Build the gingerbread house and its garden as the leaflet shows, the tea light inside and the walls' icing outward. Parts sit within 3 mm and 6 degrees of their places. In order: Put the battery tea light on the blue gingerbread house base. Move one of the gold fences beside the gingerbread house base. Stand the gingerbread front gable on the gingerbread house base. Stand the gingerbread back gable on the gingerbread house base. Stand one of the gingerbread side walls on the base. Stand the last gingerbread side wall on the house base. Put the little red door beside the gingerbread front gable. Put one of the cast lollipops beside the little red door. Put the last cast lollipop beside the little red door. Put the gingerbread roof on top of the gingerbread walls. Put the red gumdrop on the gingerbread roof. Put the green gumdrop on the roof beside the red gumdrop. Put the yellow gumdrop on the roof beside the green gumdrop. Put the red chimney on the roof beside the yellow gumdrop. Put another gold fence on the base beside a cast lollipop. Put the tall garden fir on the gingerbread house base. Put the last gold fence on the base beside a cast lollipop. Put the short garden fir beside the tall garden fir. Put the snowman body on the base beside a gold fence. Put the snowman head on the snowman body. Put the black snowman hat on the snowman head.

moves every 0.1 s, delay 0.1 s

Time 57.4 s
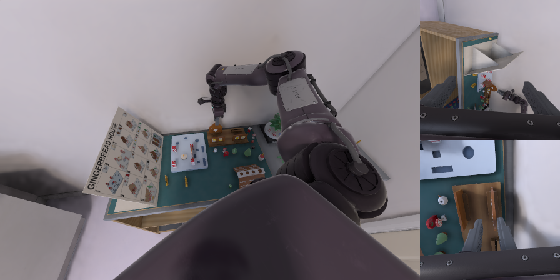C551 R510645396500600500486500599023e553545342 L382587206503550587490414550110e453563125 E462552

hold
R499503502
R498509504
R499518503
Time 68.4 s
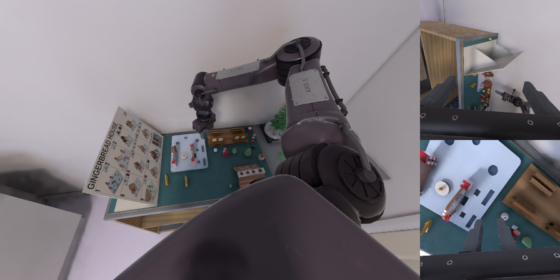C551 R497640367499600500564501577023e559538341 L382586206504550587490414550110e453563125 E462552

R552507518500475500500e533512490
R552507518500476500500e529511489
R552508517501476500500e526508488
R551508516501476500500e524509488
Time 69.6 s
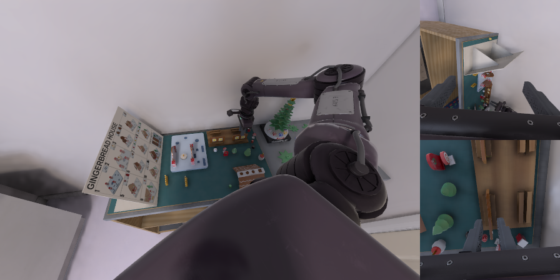C551 R547654384500600500487500599023e583549331 L382586206503550586491414550110e452564125 E462552

hold
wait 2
R499499499
R498499498
hold
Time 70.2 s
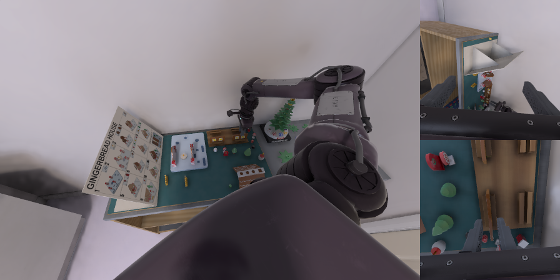C551 R547654384500600500487500599023e583549331 L382586206503550586491414550110e452563125 E462552

hold
hold
R500504499
R500510499
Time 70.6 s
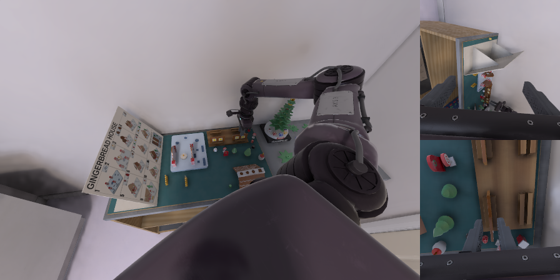C551 R546654384500600500487500599023e583549331 L382586206503550586491414550110e452563125 E462552

R501516499
R500520500
R501516499
R501509499
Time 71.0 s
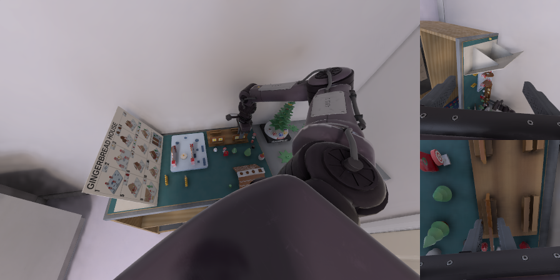C551 R546663384500600500487500599023e580551333 L382586206503550586491414550110e452563125 E462552

R501504499
hold
hold
R500499500500500501477
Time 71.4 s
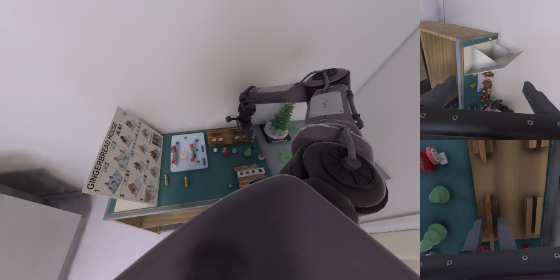C551 R546664384500600500487500599023e580551333 L382586206503550586491414550110e452563125 E462552

hold
R500499499500500500500
hold
hold
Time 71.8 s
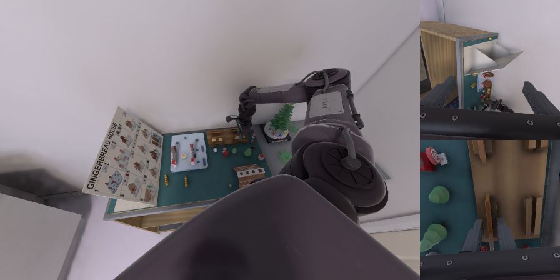C551 R546664384500600500487500599016e580551333 L382586206503550586491414550110e452563125 E462552

hold
hold
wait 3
R501491499
R501480499
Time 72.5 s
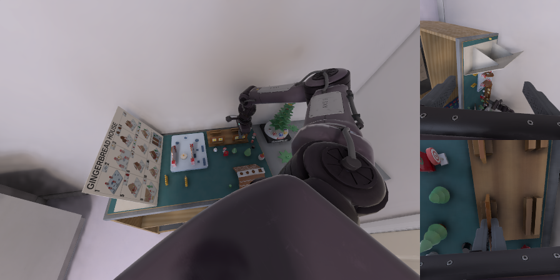C551 R546664384500600500487500599004e580551333 L382586206503550586491414550110e452563125 E462552

R500467498
R497458495
R490460486
R482469477
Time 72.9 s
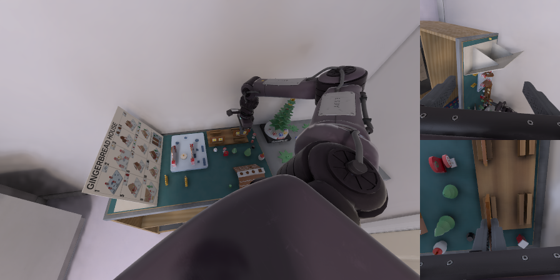C551 R545648383499600500487500599004e587548328 L382586206503550586491414550110e452563125 E462552

R473478468
R466485462
R462489462
R460490464e488494508
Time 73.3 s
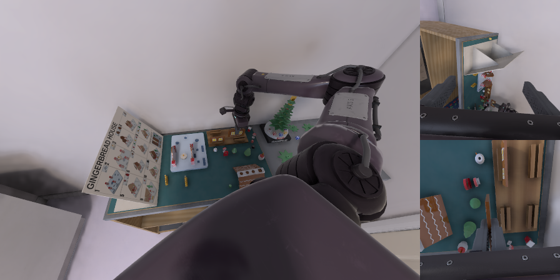C551 R534640371500600500487500599004e588547327 L382586206503550586491414550110e452563125 E462552

R459490466e483492512
R456489469e477492515
R454490471e468492518
R453490474
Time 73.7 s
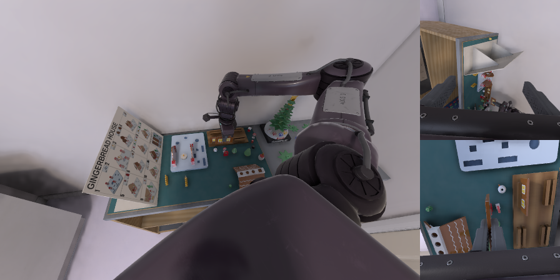C551 R513635354500600500487500599004e577543334 L382586206503550586491414550110e452563125 E462552

R452491477e457489517
R450491481e453485515
R449492485e450488512
R449496487e449493509
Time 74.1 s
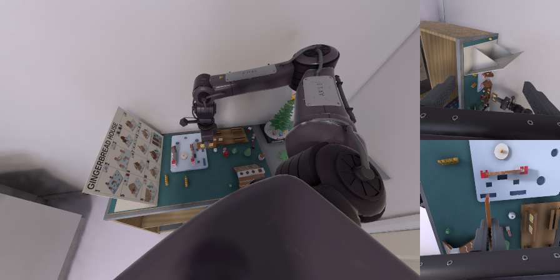C551 R491632345500600500487500599004e557538341 L382586206503550586491414550110e453564125 E462552

R450500489e446489504
R453503493e448491500
R465510496
R480520498
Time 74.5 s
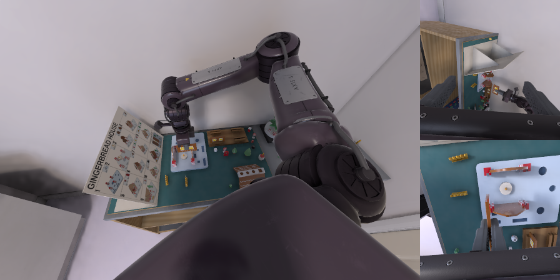C551 R469632341501600500487500599004e536536342 L382586206503550587490414550110e453563125 E462552

R492527500
R500529500
R502523500e496516501
R501515500e498512501
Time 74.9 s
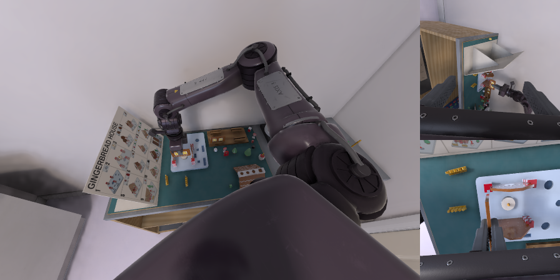C551 R465643341500600500487500599004e532541342 L382586206503550586490414550110e453563125 E462552

R501507500
hold
R502500499
hold
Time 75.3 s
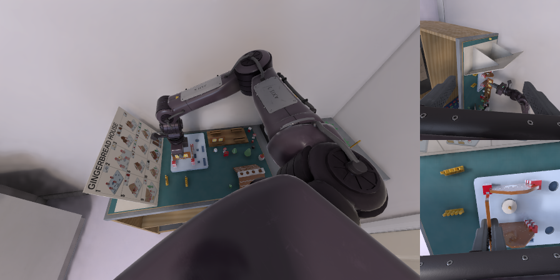C551 R465648341500600500487500599004e532545342 L382587206503550587490414550110e453564125 E462552

R502499500
hold
R502499500
R503499501
hold
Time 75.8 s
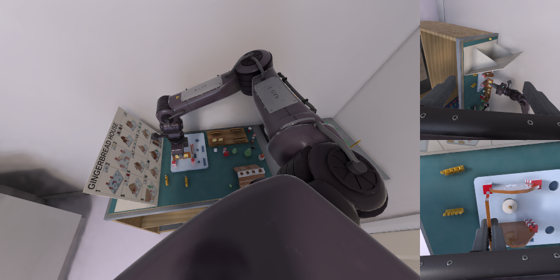C551 R466648341500600500487500599004e532544342 L382587206503550587490414550110e453564125 E462552

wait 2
R501500499
R501502499
R501504500
R501505500
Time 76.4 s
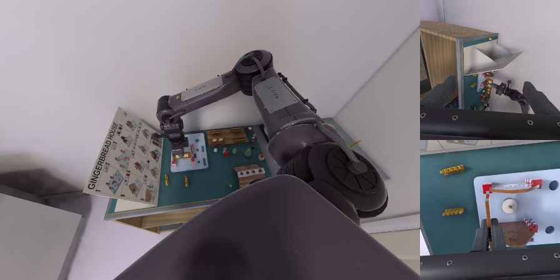C551 R466648341500600500487500599004e532545342 L382587206503550587490414550110e453564125 E462552

R501504499
R501504499501499500500
R501505500
R501505500500500500500
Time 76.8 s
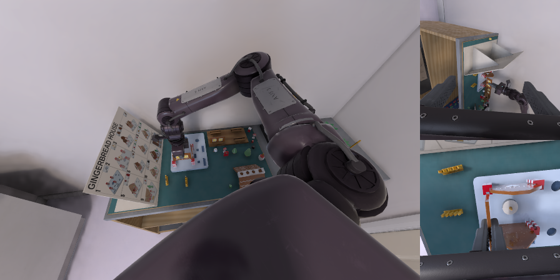C551 R466650341500600500486500599004e531546342 L382587206503550587490414550110e453563125 E462552

R502504499
R502504499
R502505500
R501505500
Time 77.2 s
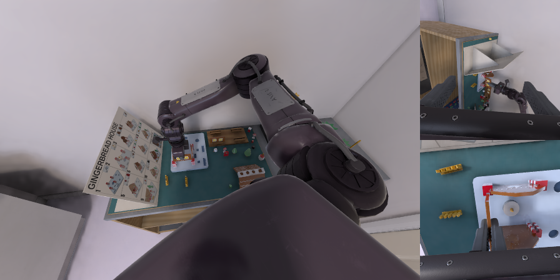C551 R466653341500600500486500599004e530547342 L382587206503550587490414550110e453563125 E462552

R501504500
R501504500
R501505500
R502505499
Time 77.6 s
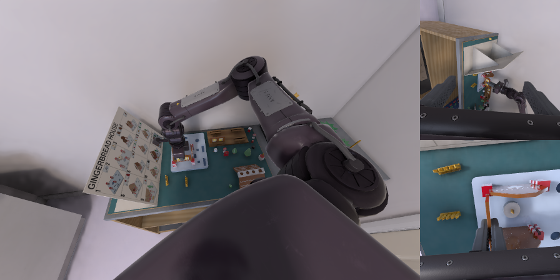C551 R465655341500600500486500599004e529549342 L382587206503550587490414550110e453564125 E462552

R502505499
R501504500
R501504500
R501505500
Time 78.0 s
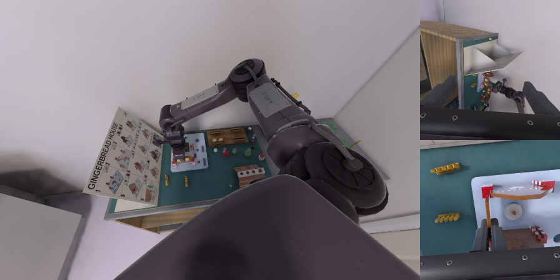C551 R465658341500600500486500599004e529550342 L382587206503550587490414550110e453563125 E462552

R501505500
R502504500
R502504500
R502505500
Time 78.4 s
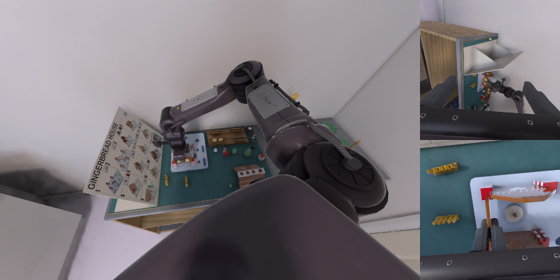C551 R466660341500600500486500599004e529551342 L382587206503550587490414550110e453564125 E462552

R501505499
R501504499
R501504500
R502505500
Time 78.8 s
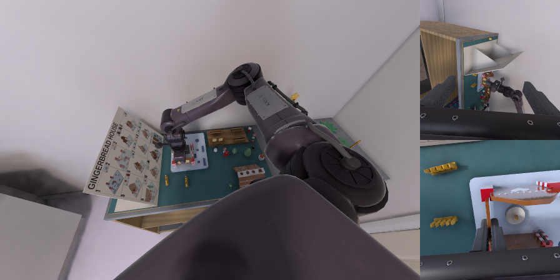C551 R465662341500600500486500599004e528553341 L382587206503550587490414550110e453564125 E462552

R502505500
R501504500
R501502500
hold
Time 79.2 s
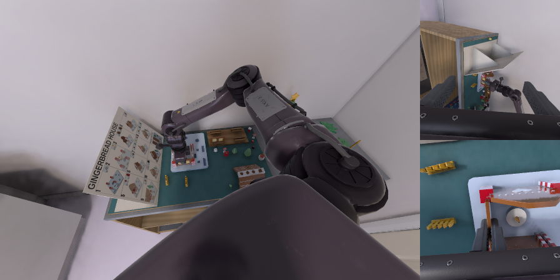C551 R466664341500600500486500599004e527554341 L382587206503550587490414550110e453564125 E462552

hold
R502501500500500500510
R502501500500500500509
hold
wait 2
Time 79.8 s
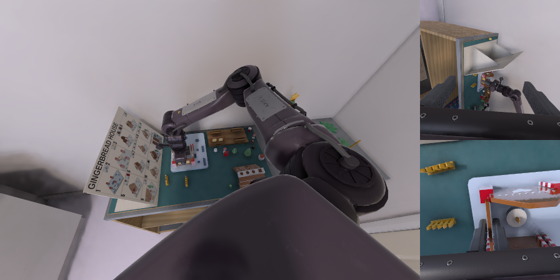C551 R466665341500600500486500599013e528554342 L382587206503550587490414550110e453564125 E462552

hold
R501494499
R501487499
R504477502
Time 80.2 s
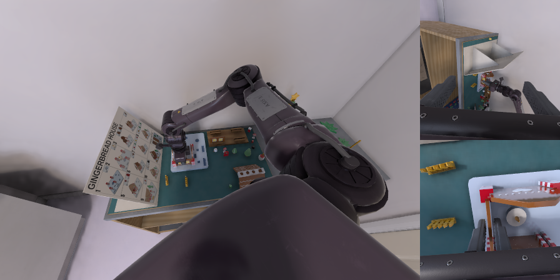C551 R466662341500600500486500599013e528552342 L382587206503550587490414550110e453564125 E462552

R510467507
R517464513500500500510
R526468520
R533479526
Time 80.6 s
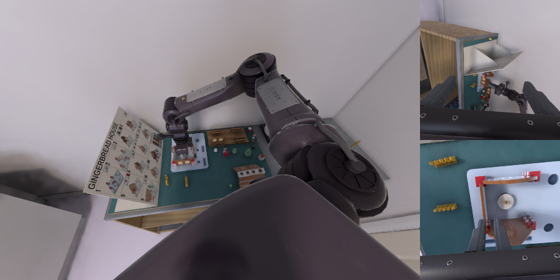C551 R473648346500600501486499599013e539544343 L382587206504550587490414550110e453564125 E462552

R537492530
R539502532
R540508532e525500498
R541511532e521500497
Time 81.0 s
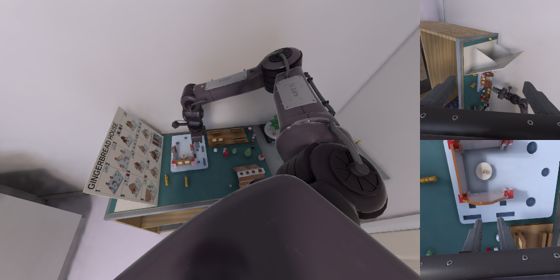C551 R487647359500600500486500599023e549543343 L382587206503550587490414550110e453564125 E462552

R540512532
R539512531
R538511530e516511497
R532510525e513510498
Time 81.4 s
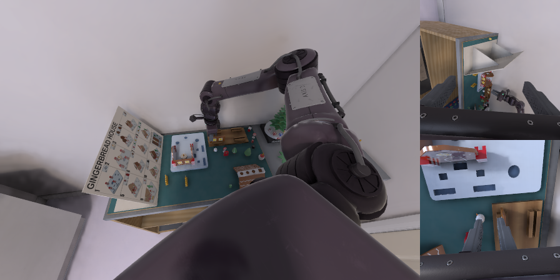C551 R504652373500600500486500599023e559544341 L382586206503550587491414550110e453564125 E462552

R522506517500501500500e506505499
R512503509e502503500
hold
hold
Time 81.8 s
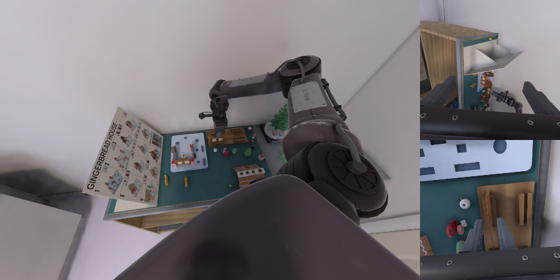C551 R512655379500600500487500599023e562547340 L382586206503550586491414550110e452563125 E462552

hold
hold
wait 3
R500500499
hold
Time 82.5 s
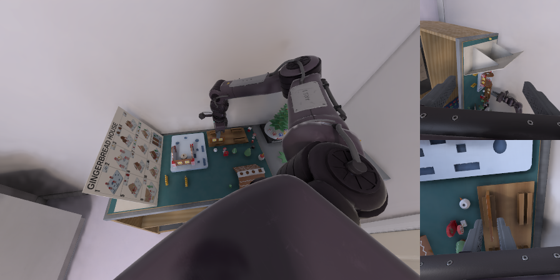C551 R512655379500600500487500599023e562547340 L382586206503550586490414550110e453563125 E462552

hold
hold
R501504499
R501509499
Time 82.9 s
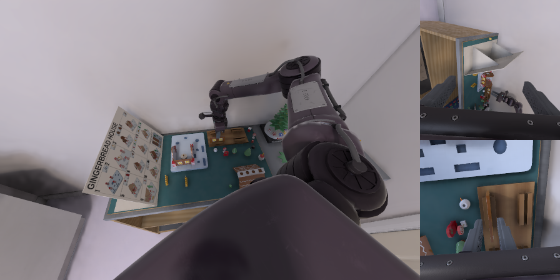C551 R512656379500600500487500599023e562548340 L382586206503550587491414550110e453563125 E462552

R501515499
R501520499
R501516499
R501509500
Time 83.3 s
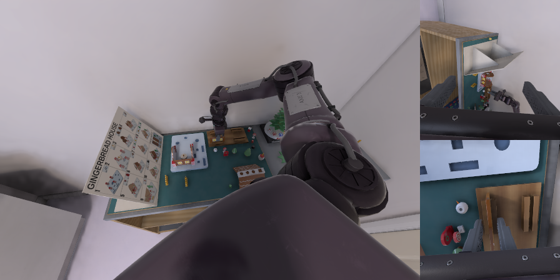C551 R512663379500600500487500599023e560551341 L382586206503550586490414550110e453563125 E462552

hold
R501501499
R500500499500499500477
hold
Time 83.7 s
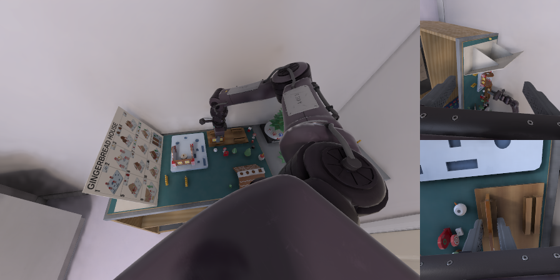C551 R512664379500600500486500599023e559551341 L382586206503550587491414550110e453563125 E462552

hold
hold
hold
hold
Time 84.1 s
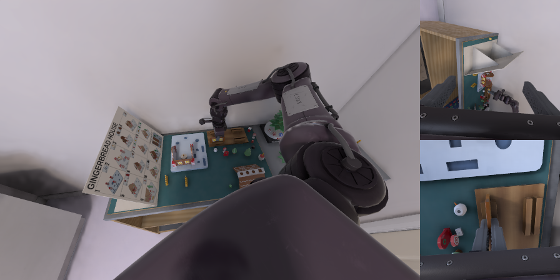C551 R512664379500600500486500599004e559551341 L382586206503550586491414550110e453563125 E462552

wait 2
R501490499
R501479499501501500500
R500468499500503500500
R498461498500506500500
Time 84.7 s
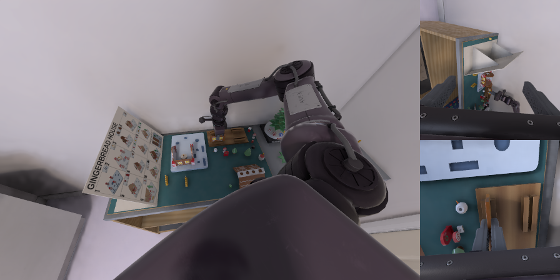C551 R512658379500600500487500599004e563548340 L382586206503550586491414550110e453563125 E462552

R493465497500513500500
R488475495500522500500
R484483495500528500500
R483487495500531500500
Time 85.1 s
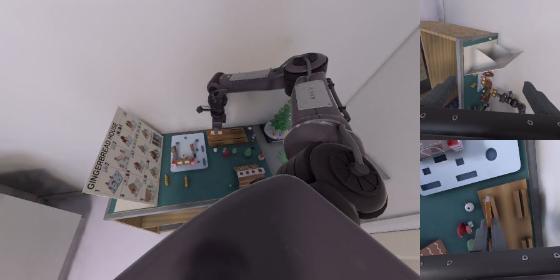C551 R508645378500600501513499599004e563545340 L382586206503550587491414550110e452563125 E462552

R483489494500532500500e488497503
R483489494500532500500
R483488494500532500500
R484488493500533500500
